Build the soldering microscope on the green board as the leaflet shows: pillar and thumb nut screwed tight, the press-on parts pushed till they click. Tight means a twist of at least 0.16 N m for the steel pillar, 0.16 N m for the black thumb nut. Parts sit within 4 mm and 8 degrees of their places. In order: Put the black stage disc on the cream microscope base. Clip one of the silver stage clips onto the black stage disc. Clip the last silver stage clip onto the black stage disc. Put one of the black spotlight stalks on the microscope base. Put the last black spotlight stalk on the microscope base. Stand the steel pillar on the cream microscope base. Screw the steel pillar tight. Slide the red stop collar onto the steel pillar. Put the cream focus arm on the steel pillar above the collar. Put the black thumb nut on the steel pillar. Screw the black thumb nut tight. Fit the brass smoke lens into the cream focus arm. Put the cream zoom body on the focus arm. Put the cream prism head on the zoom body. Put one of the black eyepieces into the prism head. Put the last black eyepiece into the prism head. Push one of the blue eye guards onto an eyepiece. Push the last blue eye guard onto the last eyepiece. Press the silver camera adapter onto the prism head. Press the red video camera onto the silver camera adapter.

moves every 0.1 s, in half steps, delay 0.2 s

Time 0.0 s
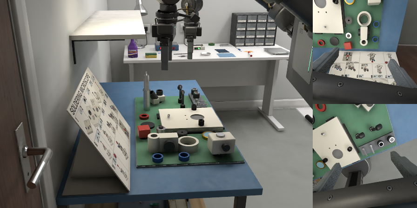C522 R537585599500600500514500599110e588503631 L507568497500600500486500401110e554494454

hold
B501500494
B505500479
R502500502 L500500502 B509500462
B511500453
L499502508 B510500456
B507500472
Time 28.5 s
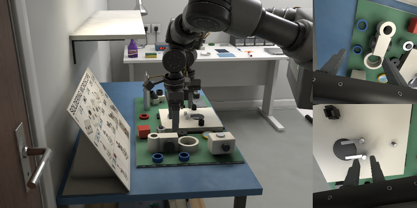C522 R529631561500600500403500476023e562532603 L513616487500600500493500600081e529517434

R498500502500374500500
R500500500500376500500e501486490
R500500500500376500500
R500500500500376500500e500500500
R500500502500376500500
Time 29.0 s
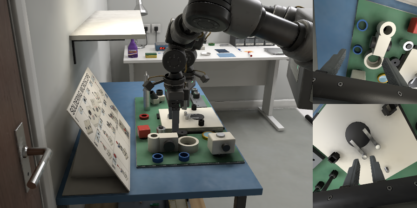C522 R529632560500600500470500405023e563526599 L513616487500600500493500600081e529517434

R502500500500378500500e500504504
R500498500500376500500e500502502
R502500500500376500500e499506506
R500500500500376500500
R500496504500382500500e503498508
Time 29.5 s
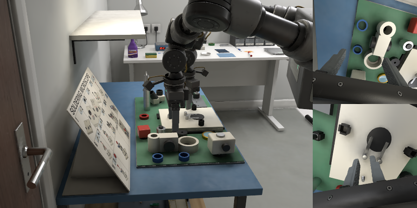C522 R529632560500600500567500426023e563526599 L513616487500600500493500600081e529517434

R499472522500414500500
R500448548498452500500
R501440573498476500500
R502450589498482500503e536476573
R501466595500484500500e535490575
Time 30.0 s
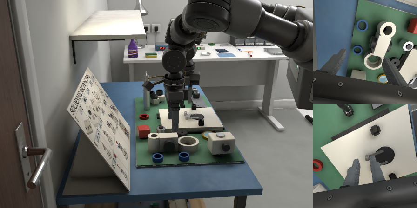C522 R529625566500600499599500488023e565522603 L512616487500600501493500600081e529517434

R497478592500484500500e532502570
R498490584500484500500e527510560
R498500568500484498500e521514547
R501514544500488500500e511514527
R499520524500492500500
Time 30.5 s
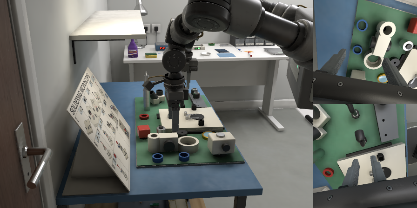C522 R529619587500600499600500502026e573519620 L512616487500600500493500600081e529517434

R501514508
R500506502
R500500500
hold
hold
R500520500
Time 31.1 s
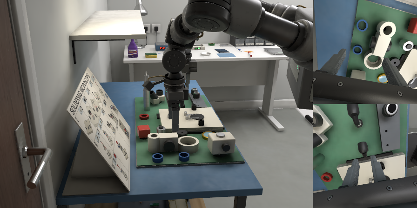C522 R529622592500600498600500507026e574522624 L512616487500600500493500600081e529517434

R500544500500502500500e489540505
R500564502e485562508
R500568502e485562506
R500558502e488546501
R502544498e490532497
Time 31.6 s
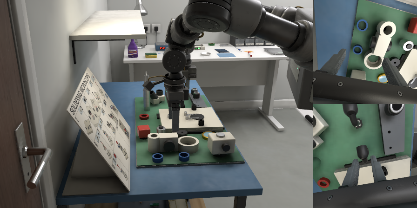C522 R529630592500600498600500506026e573528625 L512616487500600500493500600081e529517434

R500522498e494518497
R500510498
hold
hold
R502500500500500500474
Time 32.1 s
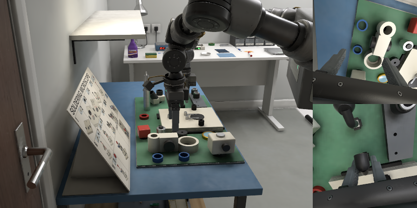C522 R529638592500600498600500506026e571535625 L512616487500600500493500600081e529517434

hold
hold
hold
hold
hold
hold
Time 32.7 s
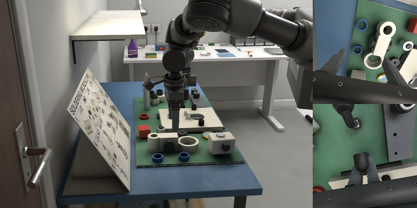C522 R529638592500600499600500506010e571536625 L512616487500600500493500600081e529517434

hold
R500458500
R500420496
R505396472
R513412445
R518438418502498498500
R522460402
R525482392
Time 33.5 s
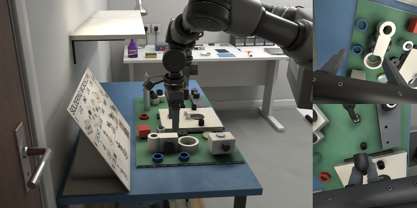C522 R530622588499600498600501506010e573525624 L513616487500600500493500600081e529517434

R527490390500500500500
R529502391
R529506391
R527514392
R526518398e475508419
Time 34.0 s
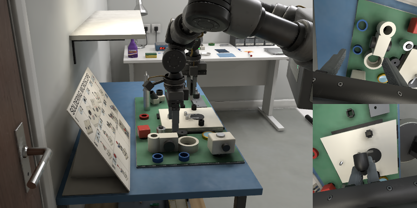C522 R536617562500600500600500507010e567521609 L513616487500600500493500600081e529517434

R525522410500498500500e479512425
R521524428
R513528455
R506530481
R502520496
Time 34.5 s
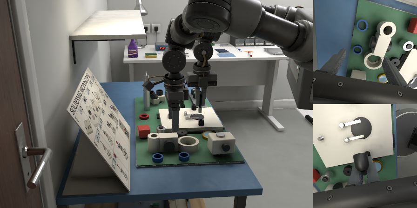C522 R542621539500600500600500508010e561525591 L512616487500600500493500600081e529517434

R500508500
hold
hold
R500502498504502500500
R500504498508504501500
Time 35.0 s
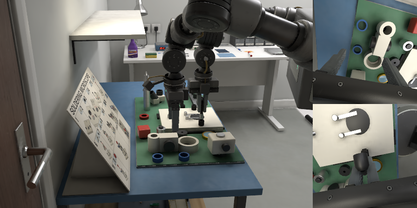C522 R543626537500600500600500508010e560528589 L512616487500600500493500600081e529517434

R500508498
R500510500
R500520500
R502526502
R500530500
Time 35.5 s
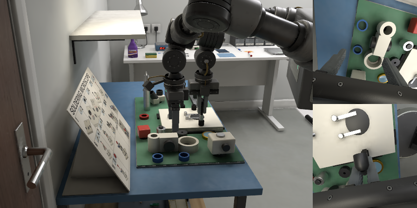C522 R543627536500600503600500506010e559528586 L512616486500600501493500600081e529517434

R500524500
hold
R500504500
hold
hold
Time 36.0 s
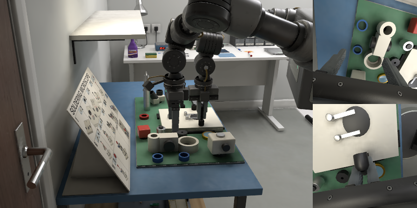C522 R543633536500600503600500506010e558533585 L512616487500600500493500600081e529517434

R500500500500502500516
hold
hold
hold
hold
hold
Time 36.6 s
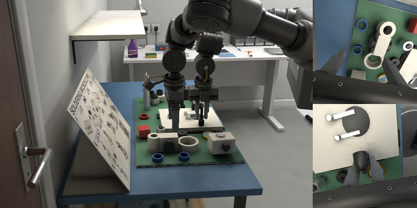C522 R543633536500600503600500505026e558533585 L512616487500600500493500600081e529517434

R500482498
R500448498
R500420498
R502410498
R499412512
R492418537
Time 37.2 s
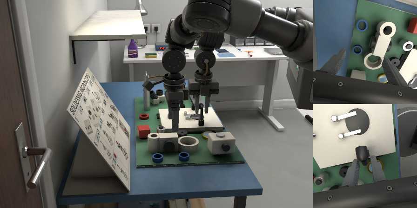C522 R543624536500600503600500505026e560527586 L512616487500600500493500600081e529517434

R486434569500498500500
R481456592498498500500
R480478604
R479492608e529490582
R479502608498500500500e529498576
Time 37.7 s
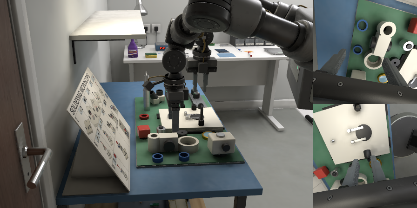C522 R540607547499600503600501506026e566514597 L512616487500600501493499600081e529517434

R479510608
R479516606498500500500
R479520606
R479522606
R479526606500500500500
